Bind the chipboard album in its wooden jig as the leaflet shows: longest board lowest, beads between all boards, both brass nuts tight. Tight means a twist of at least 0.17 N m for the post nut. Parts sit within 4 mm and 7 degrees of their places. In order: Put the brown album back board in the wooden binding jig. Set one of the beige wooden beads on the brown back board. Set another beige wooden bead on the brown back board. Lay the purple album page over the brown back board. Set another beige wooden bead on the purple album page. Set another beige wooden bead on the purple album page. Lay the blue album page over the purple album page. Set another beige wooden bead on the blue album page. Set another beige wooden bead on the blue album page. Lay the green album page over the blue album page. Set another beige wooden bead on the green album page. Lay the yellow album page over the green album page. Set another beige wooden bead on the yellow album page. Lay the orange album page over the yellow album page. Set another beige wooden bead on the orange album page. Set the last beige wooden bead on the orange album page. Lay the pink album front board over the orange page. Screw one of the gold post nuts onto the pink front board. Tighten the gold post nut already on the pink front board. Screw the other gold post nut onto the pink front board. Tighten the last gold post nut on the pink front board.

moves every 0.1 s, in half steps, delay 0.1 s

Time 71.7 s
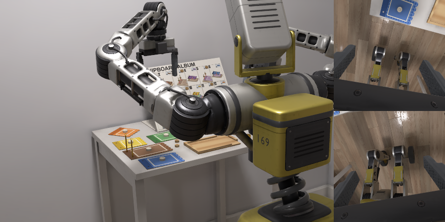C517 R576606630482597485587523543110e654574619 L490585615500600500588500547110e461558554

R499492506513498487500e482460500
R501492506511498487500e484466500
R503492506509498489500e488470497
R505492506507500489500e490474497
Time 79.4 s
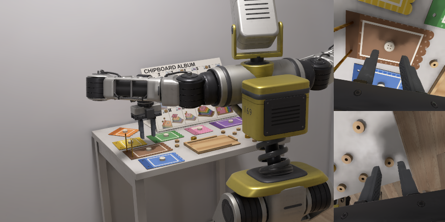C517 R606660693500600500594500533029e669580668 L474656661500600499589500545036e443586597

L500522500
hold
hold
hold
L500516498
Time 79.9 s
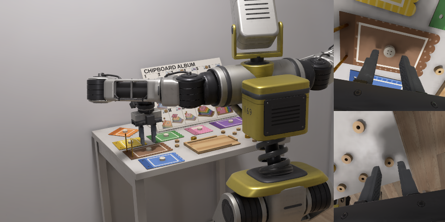C517 R606660693500600500594500533029e669580668 L474660661500600500589500545036e443588598

L500532498
L500534500
L502528500
L502516500
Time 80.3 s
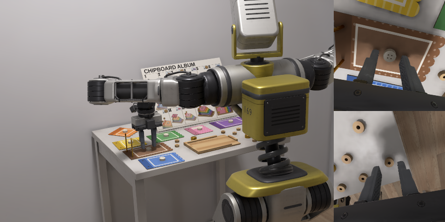C517 R606660693500600500595500533029e669580668 L474665661500600500589500545036e444590598

hold
hold
L500500500500498500464
hold
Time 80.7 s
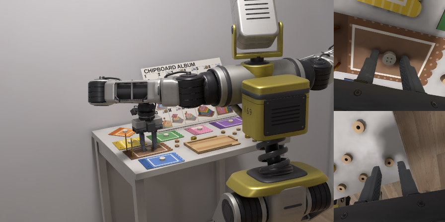C517 R606660693500600500595500533029e669580668 L474667661500600500589500545036e444591599

hold
hold
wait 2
L502482500
L508466501
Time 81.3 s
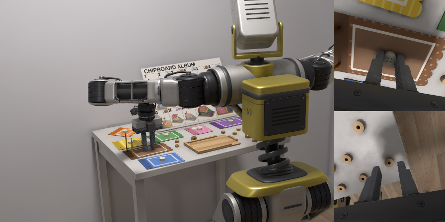C517 R606660693500600500594500533029e669580668 L474667661500600500589500546020e444591599

L533460505
L561464508e509480531
L586480511
L600496514
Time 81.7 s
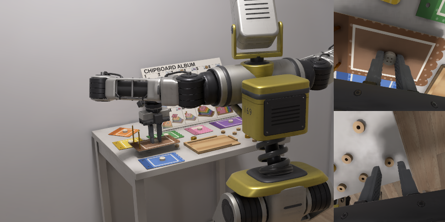C517 R606660693500600500594500533029e669580668 L484659662500600500589500546020e445588602

L606506513
L606506513
L606504513
L604504515
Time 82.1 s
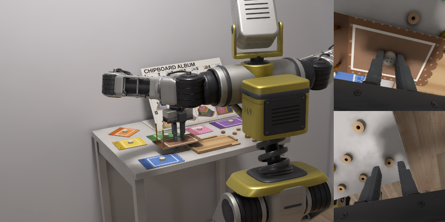C517 R606660693500600500594500533029e668580668 L507660665499600499589501546020e452589617

L602506513
L598504512e561504560
L575502510
L549502507
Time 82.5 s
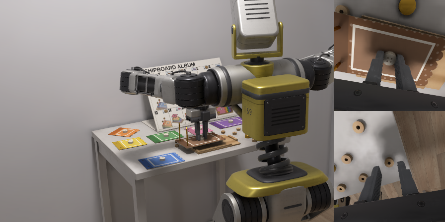C517 R606660693500600500594500533029e668580668 L529661668500600500589501545020e466591632

L524502503
L506500501
hold
hold
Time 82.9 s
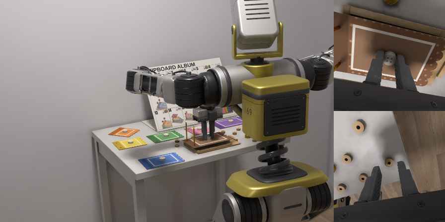C517 R606660693500600500594500533029e669580668 L533661668500600500589500546020e471592636

hold
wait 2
R500516498 L506502501
R500532498 L513504505
R500536498 L521504510
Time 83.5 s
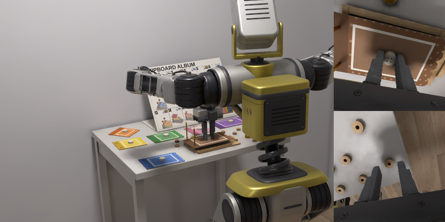C517 R606662693500600500594500533029e668581668 L534662669500600500589500546020e471592636

R500528500 L525504511
R502516500 L521504508
R500506500500500500480 L515504504
R500500500 L508506503
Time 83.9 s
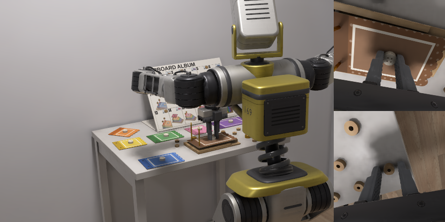C517 R606667693500600500595500533029e667583670 L539663671500600500589500546020e475593639

L504510502
L500514500
L498514500
hold
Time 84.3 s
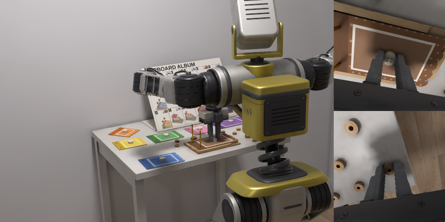C517 R606667693500600500594500533017e667583670 L540665671500600500589500545020e477594640

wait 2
L498500498
L498494498
L496494498
L498496500500502500500
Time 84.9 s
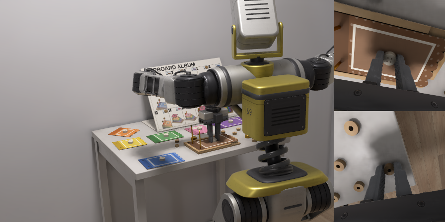C517 R606667693500600500594500533017e667583670 L539665671500600500589500546020e476594640

L498502500
L500504500
L500506500
L500506500
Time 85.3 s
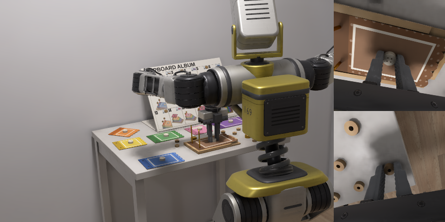C517 R606667693500600500594500533017e667583670 L539665671500600500589500545020e476594639

hold
hold
hold
L500502500502500498515
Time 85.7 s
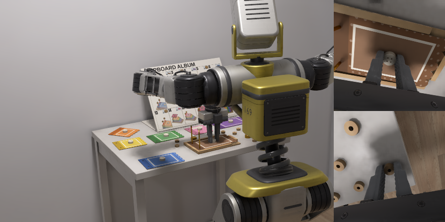C517 R606667693500600500595500533017e667583670 L539666671500600500589501545020e476594640

L500502500502500498512
hold
hold
R498490498 L500490500
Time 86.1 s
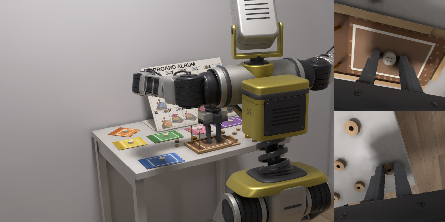C517 R606667693500600500594500533017e667583670 L539666671500600500589500545032e476595639

R496474498 L500472500
R483450494 L490446503
R464428484500498500500 L473420509500502500500
R445418476e472464517 L449416515498504500500
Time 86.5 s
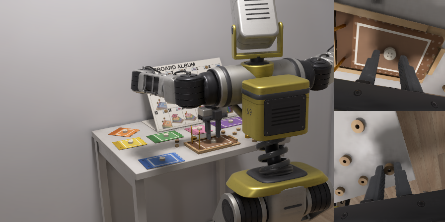C517 R604661692500600500595500533017e667581669 L538660671500600500589499545032e474591639

R435420471498496500500e456458525 L430428524498506500500
R428430467498496500500e447460528 L413454529500506500497
R422442464500496500500e437460529 L403484532500506500507
R413460459500496500500 L399512533500506502500
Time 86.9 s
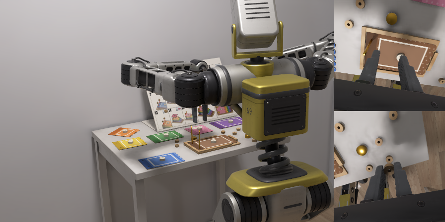C517 R590644686500600500594500535017e659573674 L523644676501600500591499541029e466583632

R405482458500496500500 L401532533500508502500
R403496456498496500500 L405544532500508500500
R403500456498494502500 L407546532500506500500
R403500456500494502500e395488517 L418540527500506502500
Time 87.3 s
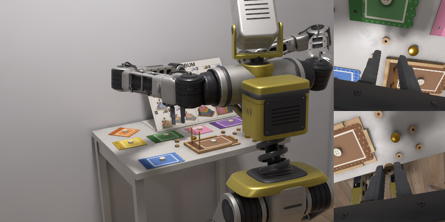C517 R570638677501600500593499538017e640567681 L501650683501600500593500536029e459587625

R401500456500496502500e392488509 L440530518500506502500
R401500456500496502500e394496501 L465518512
R403500456500496500500e397504495 L487508505
R405500456500494500500e398504487
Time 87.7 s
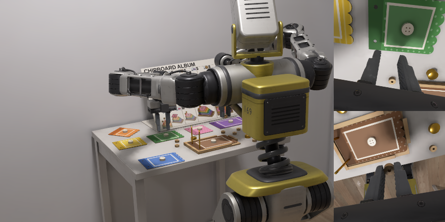C517 R548638667500600500591500541017e616565683 L488657687500600499595500532029e457590623

R405500456e405504480 L500500500
R420500462500496502500e419504476 L500500500
R441500474
R466500485500498502500
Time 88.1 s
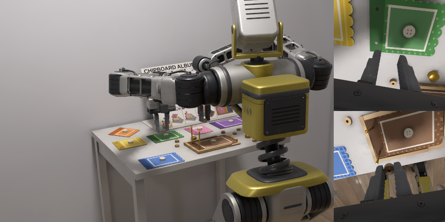C517 R528639657501600500590499545017e594566679 L487657688500600500595500533029e457590623

R487500495
hold
hold
hold
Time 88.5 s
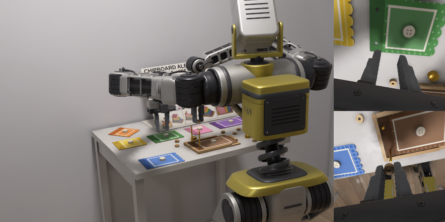C517 R523638656500600500589500545017e590567678 L487657688500600500595500533029e457590623

hold
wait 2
R504516498
R506530497
R504530498
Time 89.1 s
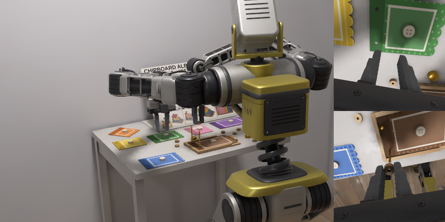C517 R524641655500600500589500545017e590567678 L487657688500600500595500533029e457590623

R500524498
R500524500
R500528500
R500544500
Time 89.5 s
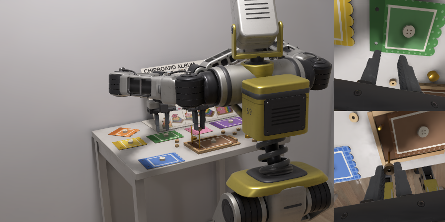C517 R524647655500600500589500545017e589570678 L487657688500600500595500533029e457590623

R500560500
R498568500
R500566500
R500546500
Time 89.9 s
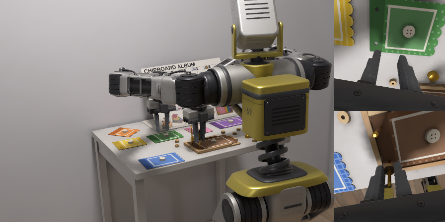C517 R524660655500600500589500545017e587577679 L487657688500600500595500533029e457590623

R500524500
hold
R500502500
hold
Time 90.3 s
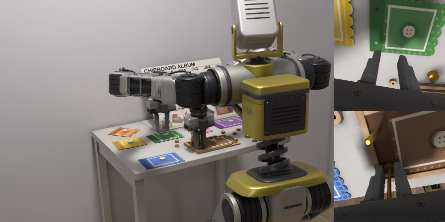C517 R524665655500600500589500545017e586581678 L487657688500600500595500533029e457590623

hold
R500500500500500500519
hold
hold
hold
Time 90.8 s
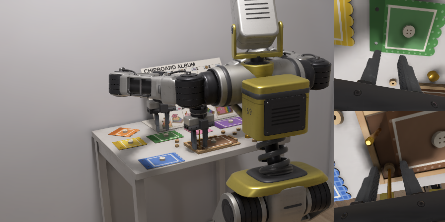C517 R524665655500600500589500545036e586581679 L487657688500600500595500533029e457590623

R500496500
R500482500
R500460500
R500432502
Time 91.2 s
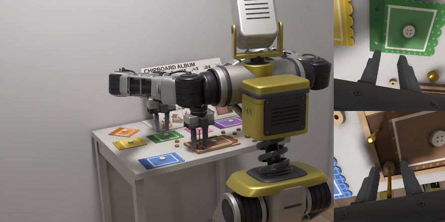C517 R524662655500600500589500545036e586580679 L487657688500600500595500533029e457590623

R503412506
R510412521
R521428542e541460508
R533460569e550478513
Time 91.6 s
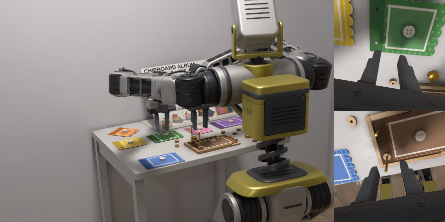C517 R526644658500600500589500545036e591571679 L487657688500600500595500533029e457590623

R542486588
R546498596
R548500595
R546508596
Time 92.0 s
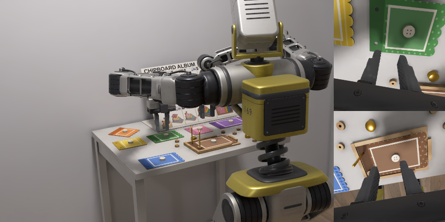C517 R535640678500600500589500545036e604569683 L487657688500600500595500533029e457590623

R546516596 L502500500
R546524594 L514504497
R544532592 L527506489
R544536590 L546510481
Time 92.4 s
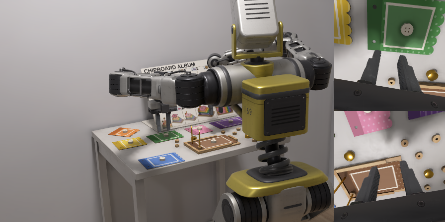C517 R545644699500600500589500545036e614574685 L489657687500600500595500533029e457590624

R544536590 L562512477
R544536592 L554510480
R544536592 L537508486
R544536590 L517504492
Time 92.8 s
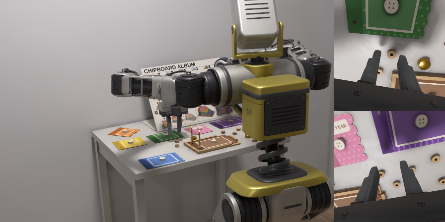C517 R555653719500600499589500545036e617581686 L501659683500600500595500533029e459591625

R541534584 L506502497
R531526565
R519518544
R508508521
